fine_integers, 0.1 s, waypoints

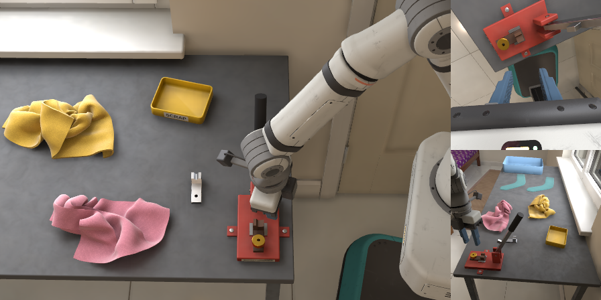R 430 132 160, -8 -16 -98, -8 -98 16, 41. Camera 325 853 1426, 15 -54 -83, -97 -24 -2
43025,13235,16044,29753,-1369,-1151,4066

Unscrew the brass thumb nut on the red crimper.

44336,15893,13138,30580,-3423,-559,4066
